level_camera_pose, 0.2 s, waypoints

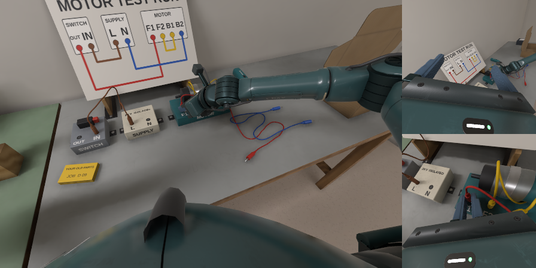R -58 385 461, -60 64 48, 62 -1 79, 12. L -302 -14 205, 36 7 93, 83 43 -35, 110. Base. Head -9 49. Camera 446, 0 75 66, 100 0 0
R485596365440564548562499579012 L425497301536507593583543465110 B500500500 E500500

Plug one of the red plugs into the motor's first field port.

R485596365440564548562499579026
